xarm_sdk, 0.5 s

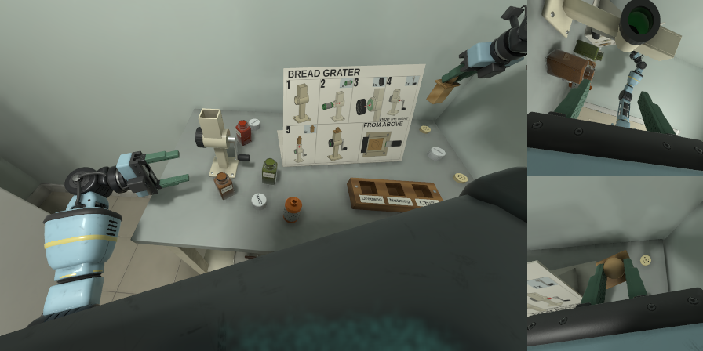R 540 -730 236, 56 -14 -82, -23 -97 1, 26. L 511 96 133, -1 -100 -1, 14 -1 99, 72. Base. Camera 131 -21 534, 58 -17 -80, -28 -96 0
right.set_servo_cartesian([540.2, -730.1, 236.2, 179.1, -35.0, -12.6])
right.set_gripper_position(204)
left.set_servo_cartesian([510.8, 95.6, 132.8, 90.3, 7.9, -0.4])
left.set_gripper_position(558)
base.move(0.0, 0.0, 0.0)

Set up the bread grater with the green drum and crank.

right.set_servo_cartesian([514.4, -724.2, 347.0, 179.3, -35.1, -12.6])
right.set_gripper_position(121)
left.set_servo_cartesian([510.9, 95.4, 133.8, 90.3, 7.9, -0.4])
base.move(0.1, 0.2, 0.0)
